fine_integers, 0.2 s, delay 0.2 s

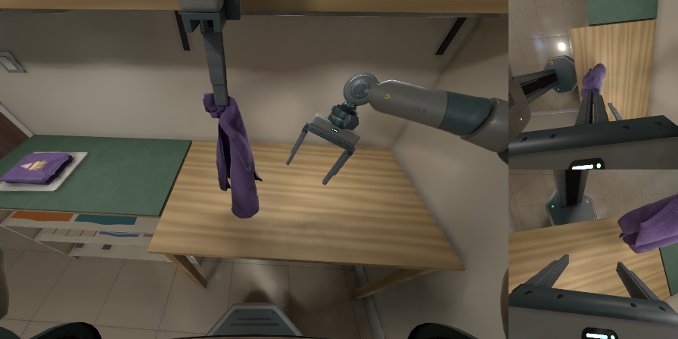R 532 -169 246, -22 35 -91, 44 87 23, 117. L 488 64 513, 0 0 -100, 100 0 0, 4. Base. Head 0 48. Camera 135 -1 694, 67 0 -75, 0 -100 0
53228,-16917,24572,-6006,-27502,-4356,11700,48847,6433,51346,22217,22197,60,398,0,0,0,16,8369

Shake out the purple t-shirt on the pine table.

52763,-15545,26303,-8739,-24697,-6337,11300,48855,6441,51357,22217,22199,56,562,-3,3,-1,32,8366
